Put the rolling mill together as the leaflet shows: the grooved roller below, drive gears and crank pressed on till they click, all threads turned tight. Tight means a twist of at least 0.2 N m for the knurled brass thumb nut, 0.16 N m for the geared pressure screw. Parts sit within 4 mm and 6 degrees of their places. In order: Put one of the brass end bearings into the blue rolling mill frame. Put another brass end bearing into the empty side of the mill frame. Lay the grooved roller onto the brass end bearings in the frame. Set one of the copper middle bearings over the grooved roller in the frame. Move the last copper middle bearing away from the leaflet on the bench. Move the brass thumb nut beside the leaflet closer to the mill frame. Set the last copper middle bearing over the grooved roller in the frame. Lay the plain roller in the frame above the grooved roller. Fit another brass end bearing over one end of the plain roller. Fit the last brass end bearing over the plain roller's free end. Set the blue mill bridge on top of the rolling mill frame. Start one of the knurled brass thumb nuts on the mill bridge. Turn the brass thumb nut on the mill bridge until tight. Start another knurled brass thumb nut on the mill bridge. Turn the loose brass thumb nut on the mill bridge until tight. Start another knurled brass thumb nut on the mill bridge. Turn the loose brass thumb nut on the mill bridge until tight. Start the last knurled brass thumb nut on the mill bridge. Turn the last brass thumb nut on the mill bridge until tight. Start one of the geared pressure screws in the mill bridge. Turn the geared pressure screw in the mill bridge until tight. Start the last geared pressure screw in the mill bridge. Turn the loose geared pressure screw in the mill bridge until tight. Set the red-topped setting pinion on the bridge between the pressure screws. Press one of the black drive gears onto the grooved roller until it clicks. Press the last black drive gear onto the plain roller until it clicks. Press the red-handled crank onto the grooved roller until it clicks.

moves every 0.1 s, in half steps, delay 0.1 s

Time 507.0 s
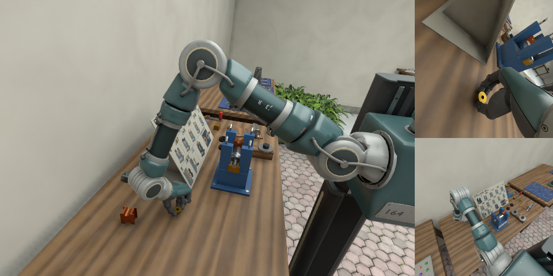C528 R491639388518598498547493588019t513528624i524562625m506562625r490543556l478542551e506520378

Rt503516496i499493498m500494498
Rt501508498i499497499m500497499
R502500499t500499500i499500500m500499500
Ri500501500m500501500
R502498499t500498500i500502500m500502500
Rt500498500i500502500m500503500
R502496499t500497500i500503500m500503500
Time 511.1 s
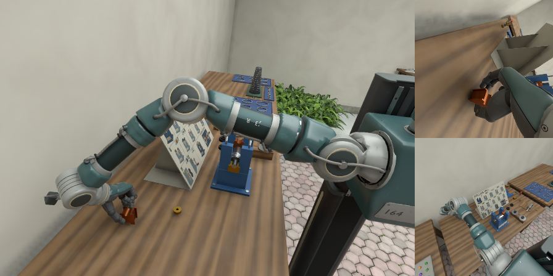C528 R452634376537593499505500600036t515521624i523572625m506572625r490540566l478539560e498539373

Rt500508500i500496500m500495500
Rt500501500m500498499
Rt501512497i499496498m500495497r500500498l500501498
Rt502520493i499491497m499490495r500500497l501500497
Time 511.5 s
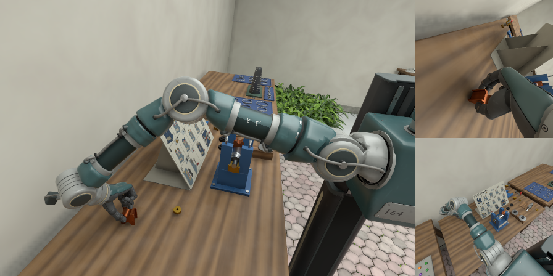C528 R452634376537593499505500600026t515525624i523567625m506567626r490540566l478539560e498539373

R503496500t503523492i499489497m499488495l501501497
R503488500t502523492i499488497m499487495r500500497l501501497
R503476500r500500497
R502460499i498487497l500500498
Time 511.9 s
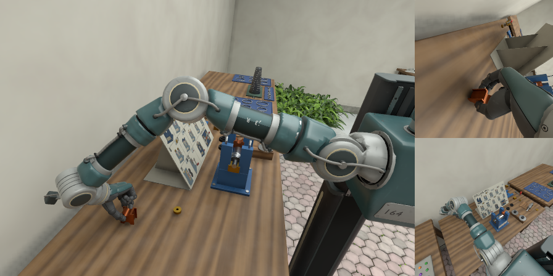C528 R452633376537593499505500600023t516528624i524566625m506566625r490540562l479540556e498539373

R502446493500496500500r500500497l500500498
R497436476500474500500
R494432457500452500500r500501497l500501498
R493430443500436500500
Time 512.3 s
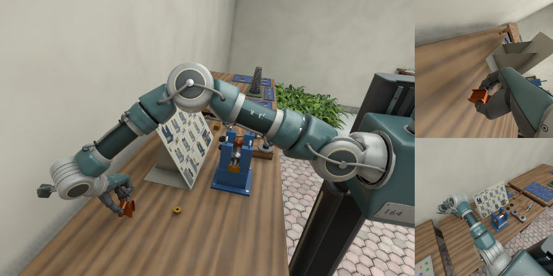C528 R451623373536593503493500600023t516527624i523566625m506566625r490540559l479540554e500532374

R493432437500430500500
R493432434500430500500r500501498l500501498
R494432436502430499500
R493432437500430500500
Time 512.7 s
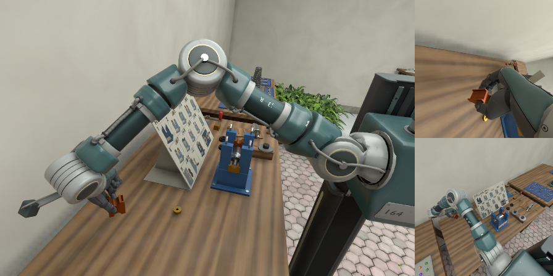C528 R449609361531593520448499585023t516527624i523566625m506566625r490541557l478542551e504521374

R494432439500430500500t501523493m500488496r500502499
R496430437500430500500
R496432437500430500500
R494432439500430500500
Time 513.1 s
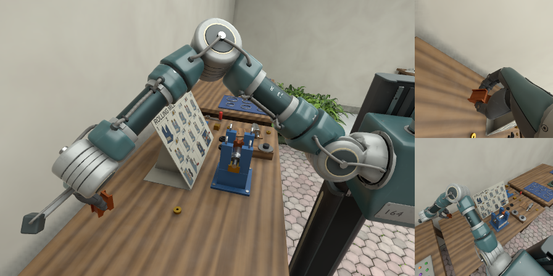C528 R447596348518593533413499549023t515527624i523566625m507566626r490543556l478542551e510512376

R496432440500430500500
R496430440500430500500
R496430440500430500500e521486527
R494432441500430500500e517492528
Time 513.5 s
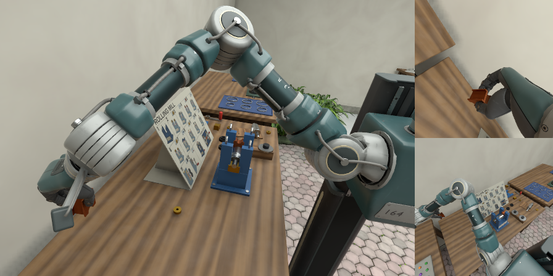C528 R445582336500593538400499502023t515527624i523566625m507566626r490543556l478542551e515507381

R495432443500430500500
R495432443500432500500
R496434447498434501500
R496444456500444503500
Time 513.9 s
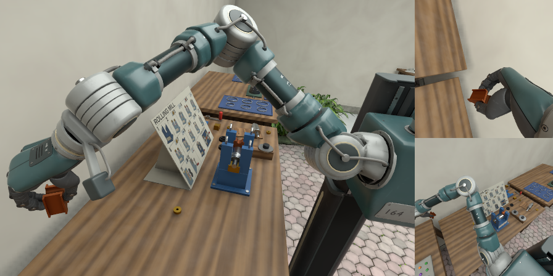C528 R443569324483592534411500455023t515527624i523566625m507566626r490543556l478542551e518506387

R498458467501458502500t500523492i499488496m499488495
R500476482500476500500
R502490493
hold
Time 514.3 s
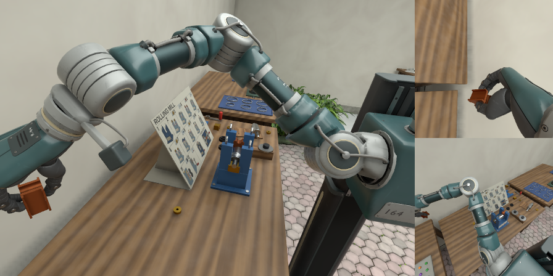C528 R442562318474592528426499433023t514527624i523565625m506566626r490543556l478542551e517510391

hold
B498502498
B492506494
B484513487
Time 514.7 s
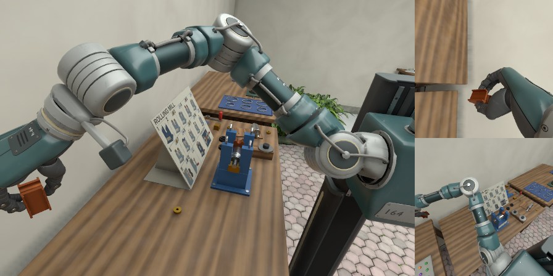C528 R442562318474593528425499434023t514527624i523565625m506566626r490543556l478542551e517510391

B475521480
Rt503524492i499489497 B467529473
B460535468
B454540464
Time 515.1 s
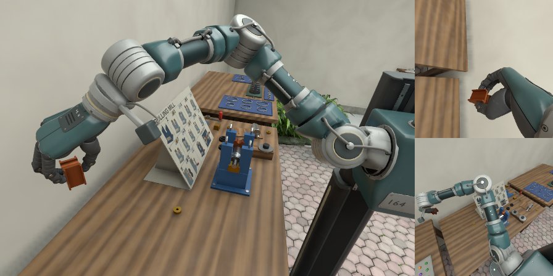C528 R453562343476593530421499439023t514527624i524565625m506566626r490543556l478542551e533509410

B451543460
B448546458
B447547456
B447547457
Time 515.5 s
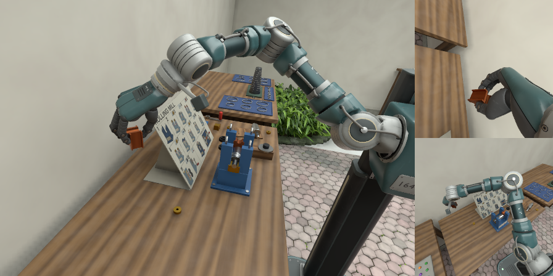C528 R470562375480593532415499448023t515527624i524565625m506566626r490543556l478542551e553510430

B449546457
B451543460
B455540463
B460534468
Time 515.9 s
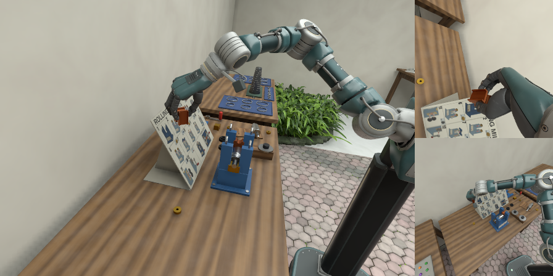C528 R494562411483593534409499458023t515527624i524565625m506566626r490543556l478542551e584510456

B467529473
B475522480
B483515486
B492507493
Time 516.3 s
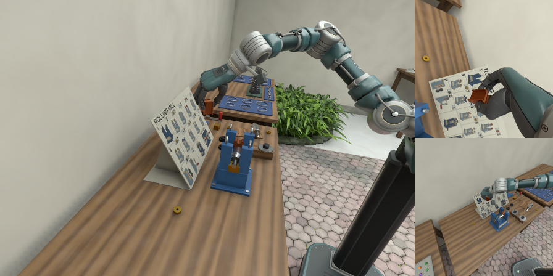C528 R511562431486593535406499465023t515527624i524565625m506566626r490543556l478542551e606510470

hold
hold
hold
hold
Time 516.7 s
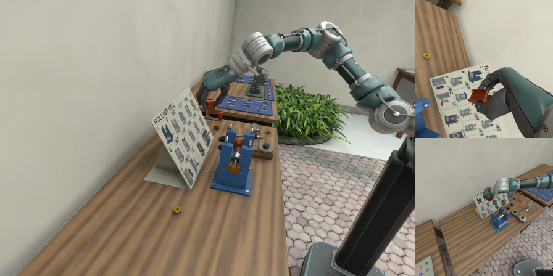C528 R512562432486593535406499465023t515527624i524565625m506566626r490543556l478542551e609510472

R507494499501500502500
hold
hold
hold
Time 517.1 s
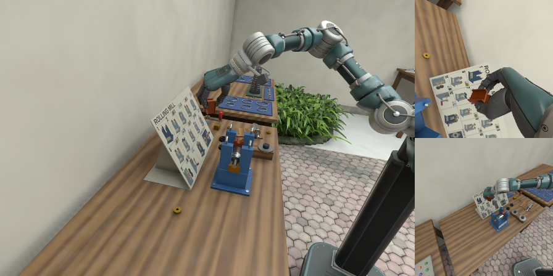C528 R513562432486592536406499465023t515527624i524565625m506566626r490543556l478542551e609510472

R525498492501486504500
R551500485501470510500
R579506478500452516500
R595516475500440518500t504524492
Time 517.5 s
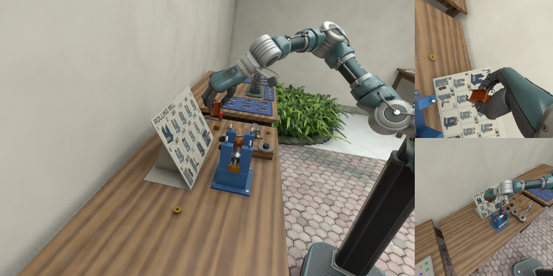C528 R518563430477591534412495453023t515527624i524565625m506566626r490543556l478542551e613510476

R601530473499434520500
R597544477499432520500
R582562481499432520500e562600571
R562572486500436518500e543616561
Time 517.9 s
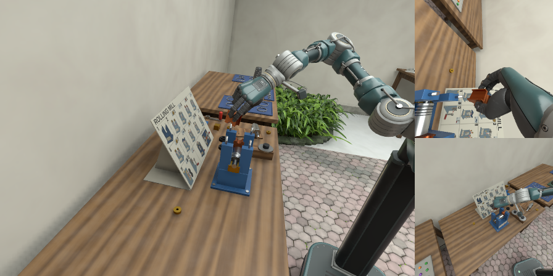C528 R537570425452586517443485419023t516527624i524566625m506565626r490543556l478542551e630518490

R539570490500448516500e520612541
R519556494502462511500e511590528
R507530496501478507500t501524492i498488496e501556513
R503510497
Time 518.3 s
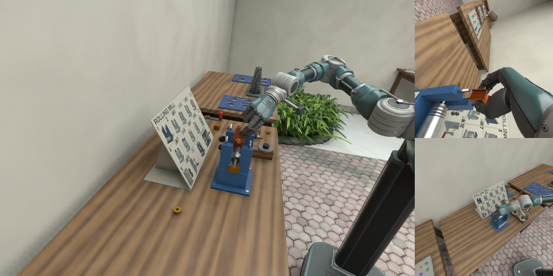C528 R543583423441581498475480405023t517527624i524566625m506565626r490543556l478542551e637539500

hold
hold
hold
R500498497
R500500497503496500500
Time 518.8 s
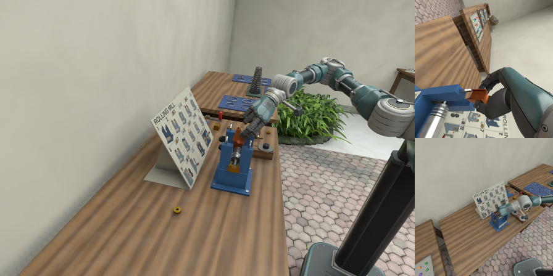C528 R543583423441581497477480405023t516527624i523566625m506565626r490543556l478542551e637542500

R500502500507488499500t500524492
R498506501507486499500
R500514500504492499500
R502516499
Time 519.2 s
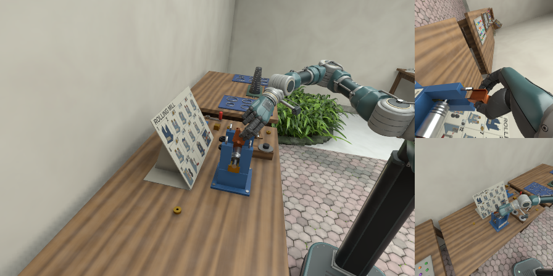C528 R543584423442581496483483403023t516527624i523565625m506565626r490543556l478542551e636545500

R503512497
R503508497
R503504495
R502504493505500496500
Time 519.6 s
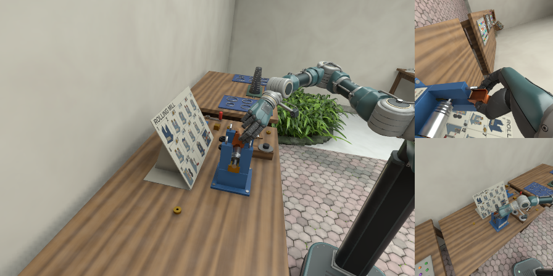C528 R543587423442581496484484403023t515527624i523565625m506565626r490543556l478542551e635546500

R498504489509502486500
R495506491512502484500
hold
hold
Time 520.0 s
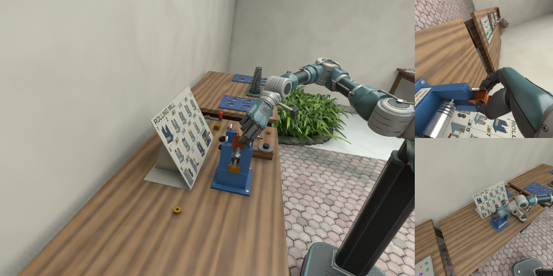C528 R542589422449586502482492402023t515527624i523565625m506565626r490543556l478542551e630541498

R503496497
hold
hold
hold
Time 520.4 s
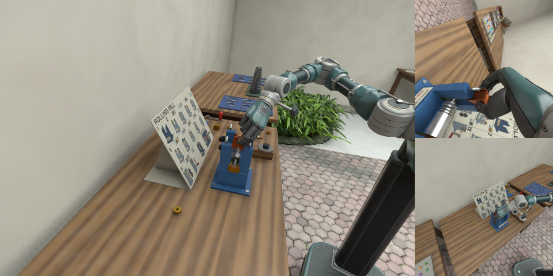C528 R542589422449586502482492402023t515527624i523565625m506565626r490543556l478542551e631541498

R500498494
hold
R500496494
hold
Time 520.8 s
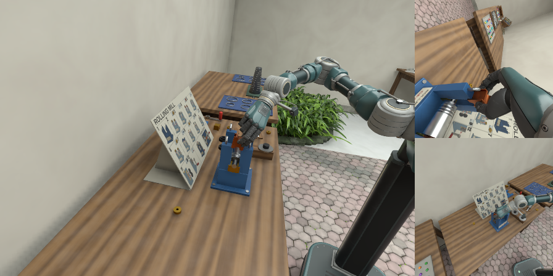C528 R542589422449586502482492402023t515527624i523565625m506565626r490543556l478542551e630541498

hold
R498502494505498490500
R495508491511498482500
R492514491511500482500
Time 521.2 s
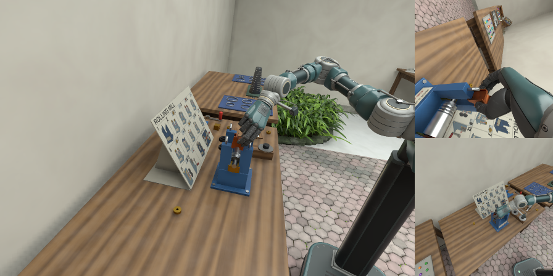C528 R542589422452588504482495402023t515527624i523565625m506565626r490543556l478542551e627540497

R495522494508500488500
R498534494505500493500
R500548494
R500548494t500524492i499489497
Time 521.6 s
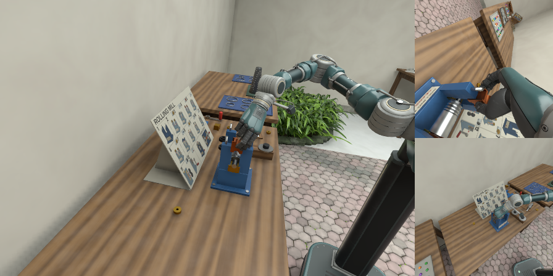C528 R541594422459591509482501402023t515527624i523565625m506565625r490543556l478542551e623539495

R503542495
R502532496
R502526496
R500522494
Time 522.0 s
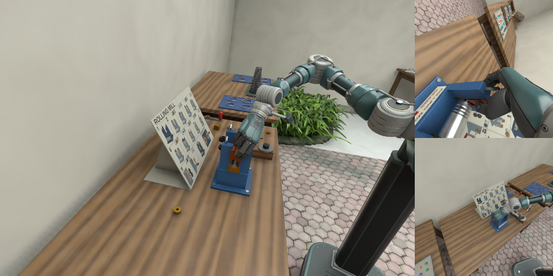C528 R541602422459591509482501402023t515526624i524565625m506565625r490543556l478542551e622539495

R502520493
hold
R502506496
R502502496
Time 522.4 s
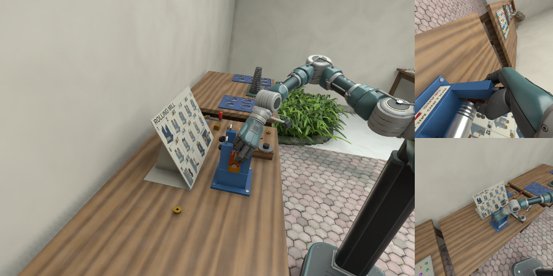C528 R541606421459591509481501402023t515526624i524565625m506564625r490543556l478542551e621540494

hold
R500500494t499519495i499493498m500493497
Rt500506498i500497499m500497499
R500498494t500499500i500501500m500501500
Rt500499500i500502500m500502500
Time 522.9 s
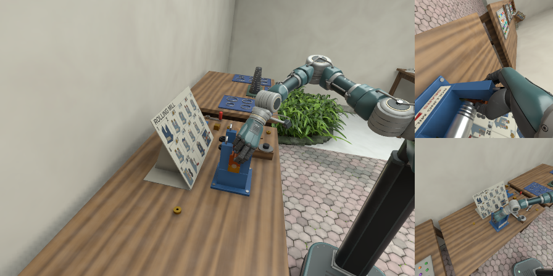C528 R541606421459591509481501402024t515525624i524565625m506564625r490543556l478542551e621540494

R502496496t500499500i500503500m500503500
Rt499500500i500503500m500503500
R502496499t499497499i500506500m500507500r500499501l500499501
R502490499t499491499i500511500m500512500r500499502
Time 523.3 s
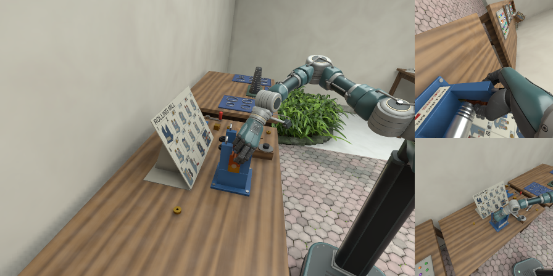C528 R541606421459591509482501402031t516521625i524568625m506567625r490543556l478542551e621540494

R502480499t499488499i500511500m500512500r500498506l501498505
R502468499t500493500r500499504l501499504
R502456499t500499501r500498507l501499506
R502438499
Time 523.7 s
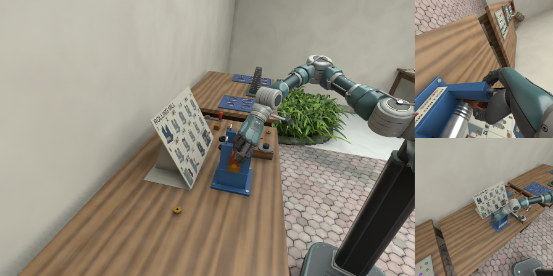C528 R541602421459591509482501402053t515511624i524579625m506580625r490541560l479540555e621539495

R500424500r500499504l500499504
R495418504498508501500l500500502
R488422513497522503500l500500501
R473438542494550505500r500500501
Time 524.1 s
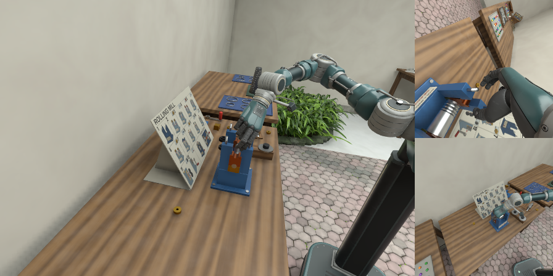C528 R541588421459591509480501402052t515513625i524580625m506581625r490540565l479539559e623538495

R456454571492574509500
R451468590491588514500e526448490
R451476596491592514500e512476495
R456486602489594515500e497494497
